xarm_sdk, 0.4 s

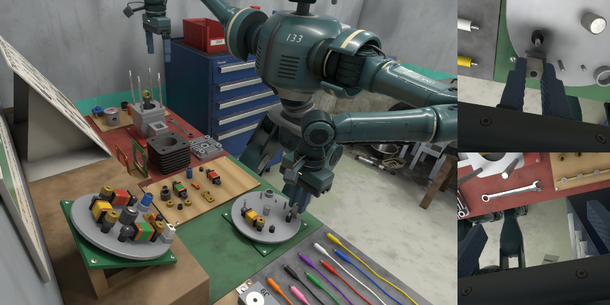R 356 -322 259, 0 0 -100, 0 -100 0, 110. L 337 330 53, 1 0 -100, 0 -100 0, 17. Base. Camera 805 614 525, -54 -64 -54, -78 62 5
right.set_servo_cartesian([356.3, -322.4, 259.3, -180.0, 0.0, 0.0])
right.set_gripper_position(850)
left.set_servo_cartesian([337.3, 329.9, 53.0, 179.9, -0.3, -0.1])
left.set_gripper_position(131)
base.move(0.0, 0.0, 0.0)

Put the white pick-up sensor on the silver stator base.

right.set_servo_cartesian([356.4, -322.0, 259.4, -180.0, 0.0, 0.0])
left.set_servo_cartesian([337.3, 330.3, 39.7, 180.1, -0.1, 0.0])
left.set_gripper_position(0)
base.move(-0.2, 0.2, 0.0)
